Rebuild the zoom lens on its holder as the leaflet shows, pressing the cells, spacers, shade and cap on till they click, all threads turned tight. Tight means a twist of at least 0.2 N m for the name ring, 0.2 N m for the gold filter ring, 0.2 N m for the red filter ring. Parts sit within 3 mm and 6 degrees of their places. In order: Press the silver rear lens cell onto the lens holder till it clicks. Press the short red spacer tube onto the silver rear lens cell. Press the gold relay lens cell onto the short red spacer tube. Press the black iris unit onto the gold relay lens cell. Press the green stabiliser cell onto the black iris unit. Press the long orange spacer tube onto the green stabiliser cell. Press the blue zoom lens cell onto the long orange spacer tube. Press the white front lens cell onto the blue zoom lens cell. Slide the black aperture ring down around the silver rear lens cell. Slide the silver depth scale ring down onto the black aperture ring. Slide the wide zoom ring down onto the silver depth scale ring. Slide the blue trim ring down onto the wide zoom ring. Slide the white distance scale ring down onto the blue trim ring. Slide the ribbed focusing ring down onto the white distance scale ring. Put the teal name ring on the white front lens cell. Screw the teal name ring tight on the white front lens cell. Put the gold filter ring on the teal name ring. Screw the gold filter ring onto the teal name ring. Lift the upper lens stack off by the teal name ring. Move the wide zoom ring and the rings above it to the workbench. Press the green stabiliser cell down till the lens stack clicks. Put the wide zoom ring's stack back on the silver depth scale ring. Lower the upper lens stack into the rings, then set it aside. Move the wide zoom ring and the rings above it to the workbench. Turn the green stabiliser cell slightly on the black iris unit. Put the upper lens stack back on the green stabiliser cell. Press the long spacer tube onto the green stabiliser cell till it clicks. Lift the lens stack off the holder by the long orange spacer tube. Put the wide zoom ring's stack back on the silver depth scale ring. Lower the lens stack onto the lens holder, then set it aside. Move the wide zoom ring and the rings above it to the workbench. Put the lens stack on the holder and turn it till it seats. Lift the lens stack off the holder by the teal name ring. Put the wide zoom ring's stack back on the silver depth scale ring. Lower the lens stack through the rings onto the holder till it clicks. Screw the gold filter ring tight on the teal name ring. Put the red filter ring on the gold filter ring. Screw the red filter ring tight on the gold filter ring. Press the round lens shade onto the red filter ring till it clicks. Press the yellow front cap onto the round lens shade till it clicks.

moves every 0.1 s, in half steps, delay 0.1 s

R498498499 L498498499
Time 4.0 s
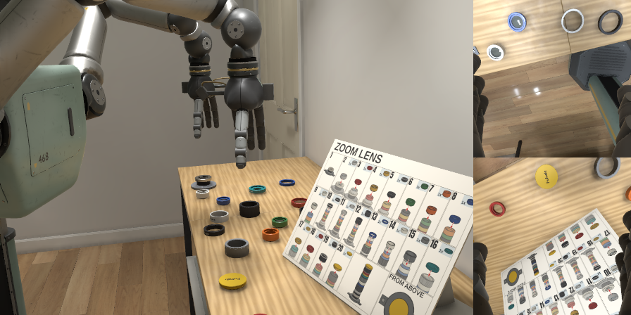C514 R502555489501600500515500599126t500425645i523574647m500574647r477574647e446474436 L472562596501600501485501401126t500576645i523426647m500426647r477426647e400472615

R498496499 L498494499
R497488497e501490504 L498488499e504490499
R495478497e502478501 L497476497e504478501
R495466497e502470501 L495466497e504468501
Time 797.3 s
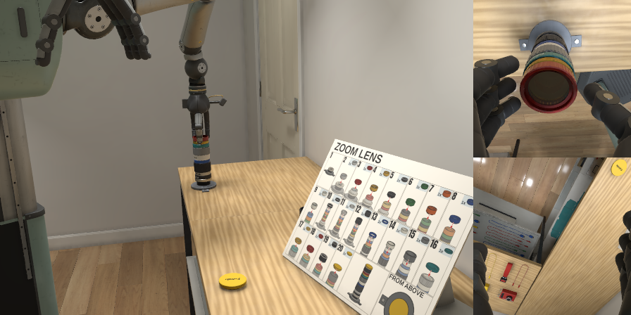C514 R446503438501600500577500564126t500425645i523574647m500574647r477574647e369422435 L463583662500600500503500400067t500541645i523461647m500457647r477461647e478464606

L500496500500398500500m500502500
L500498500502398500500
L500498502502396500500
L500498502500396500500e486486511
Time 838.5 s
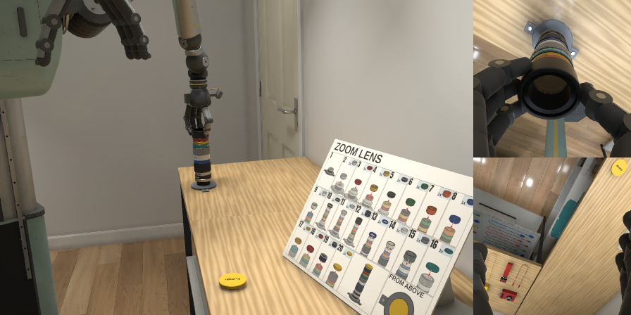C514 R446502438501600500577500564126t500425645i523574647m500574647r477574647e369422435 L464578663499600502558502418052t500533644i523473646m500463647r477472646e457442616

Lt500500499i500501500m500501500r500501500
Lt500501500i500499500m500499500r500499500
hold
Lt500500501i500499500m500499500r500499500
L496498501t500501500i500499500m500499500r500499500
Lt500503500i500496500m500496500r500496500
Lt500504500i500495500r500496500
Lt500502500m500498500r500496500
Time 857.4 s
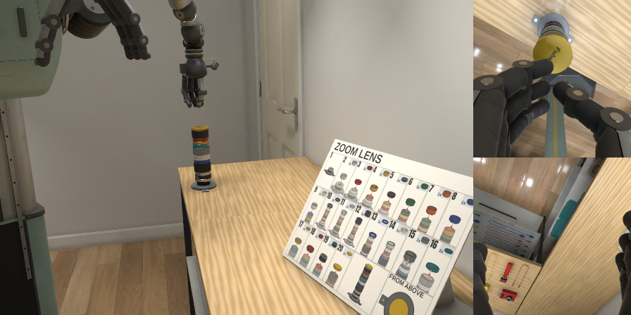C514 R446502438501600500577500564126t500425645i523574647m500574647r477574647e369422435 L462551662499600501558502418005t500512645i523490646m500489647r477490646e440423612

L483460490t500513500i500488500m500488500r500488500e511478467
L493486496t500513500i500488500m500488500r500488500
Lt500513500i500488500m500488500r500488500
Lt500513500i500488500m500488500r500488500
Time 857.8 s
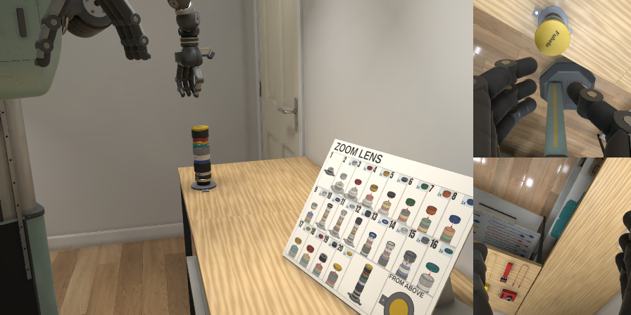C514 R446503437501600500577500564126t500425645i523574647m500574647r477574647e369423435 L460544660499600501558502418033t500526645i523475647m500475647r477476647e441417604

Lt500512500i500489500m500489500r500489500
Li500492500
hold
Lm500498500
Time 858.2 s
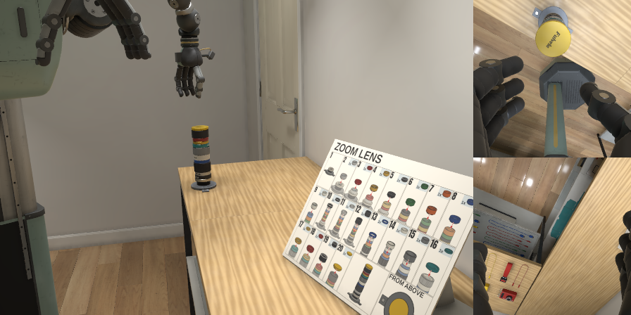C514 R446502438501600500577500564126t500425645i523574647m500574647r477574647e369422435 L460544660499600501558501418055t500537645i523464647m500464647r477465647e441417604

hold
L496498501r500499500
hold
hold
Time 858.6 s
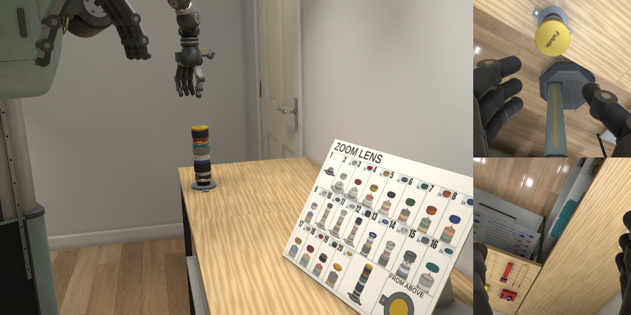C514 R446503438501600500577500564126t500425645i523574647m500574647r477574647e369423435 L460544660499600501558501418059t500539645i523463647m500463647r477463647e441417604

hold
hold
L498498499
hold
hold
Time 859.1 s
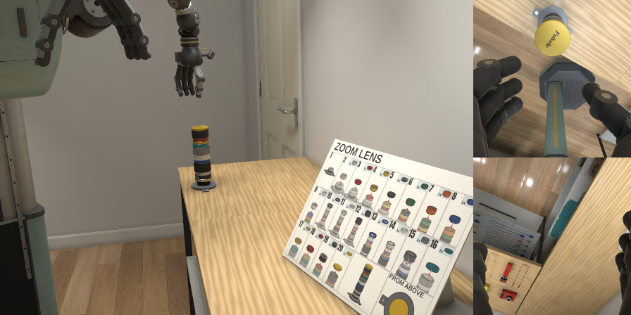C514 R446503438501600500577500564126t500425645i523574647m500574647r477574647e369423435 L460544660499600501558501418059t500539645i523463647m500463647r477463647e441417604

hold
hold
hold
hold
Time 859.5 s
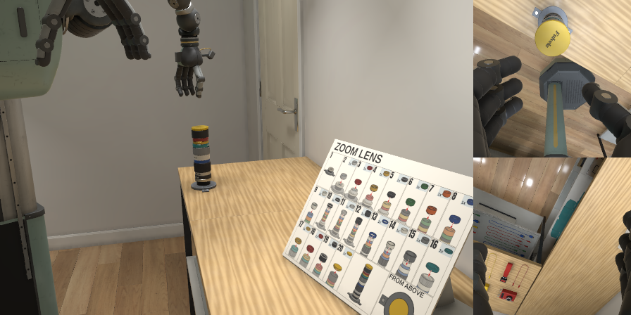C514 R446503438501600500577500564126t500425645i523574647m500574647r477574647e369423435 L460544660499600501558501418059t500539645i523463647m500463647r477463647e441417604

hold
hold
hold
hold
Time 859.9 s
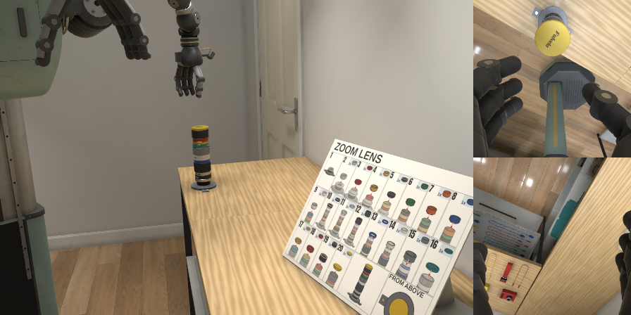C514 R446503438501600500577500564126t500425645i523574647m500574647r477574647e369423435 L460544660499600501558501418059t500539645i523463647m500463647r477463647e441417604

done
